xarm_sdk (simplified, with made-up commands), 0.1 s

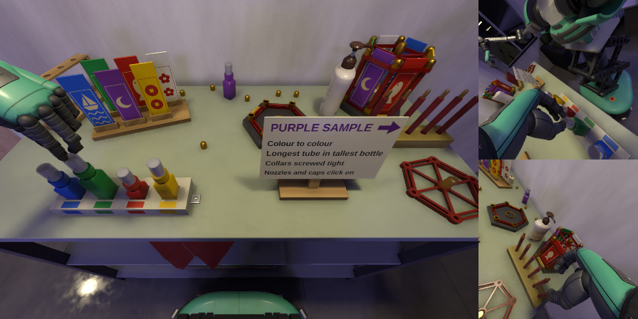R 539 -526 1049, -1 0 -100, 87 49 0, 38, tips 15 20 124, 23 73 125, 6 73 125, -10 40 66, -21 39 60. L 380 295 980, 0 -1 -100, 30 95 -1, 4, tips 16 -38 125, 24 -55 126, 6 -58 125, -10 -40 66, -21 -39 59. Base. Head 0 40. Camera 170 0 1221, 62 0 -79, 0 -100 0
right.set_servo_cartesian([539.0, -525.9, 1049.2, -179.7, -0.5, 119.6])
right.set_gripper_position(336)
right.move_thumb(15.3, 20.5, 124.3)
right.move_index(23.4, 73.3, 125.4)
right.move_middle(6.3, 73.4, 125.1)
right.move_ring(-9.6, 39.6, 65.6)
right.move_little(-21.4, 39.4, 59.7)
left.set_servo_cartesian([380.0, 295.3, 979.6, -179.7, 0.0, 162.6])
left.set_gripper_position(33)
left.move_thumb(15.5, -37.6, 124.7)
left.move_index(24.2, -54.7, 125.8)
left.move_middle(6.2, -58.0, 125.1)
left.move_ring(-9.8, -39.9, 65.9)
left.move_little(-21.1, -38.7, 59.3)
base.move(0.0, 0.0, 0.0)
head.move(0.0, 40.4)

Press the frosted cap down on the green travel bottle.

right.set_servo_cartesian([539.1, -526.0, 1049.1, -179.7, -0.5, 119.6])
right.set_gripper_position(339)
right.move_thumb(15.3, 20.1, 123.9)
right.move_index(23.5, 73.6, 125.1)
right.move_middle(6.1, 73.0, 125.0)
right.move_ring(-9.7, 39.5, 65.7)
right.move_little(-21.1, 39.5, 59.0)
left.set_servo_cartesian([379.5, 293.0, 976.3, -182.3, 0.2, 163.1])
left.set_gripper_position(0)
left.move_thumb(14.5, -42.6, 124.7)
left.move_index(24.1, -50.3, 125.7)
left.move_middle(6.2, -53.0, 125.1)
left.move_ring(-9.9, -39.9, 66.0)
left.move_little(-20.9, -38.7, 59.4)
base.move(0.1, 0.0, 0.0)
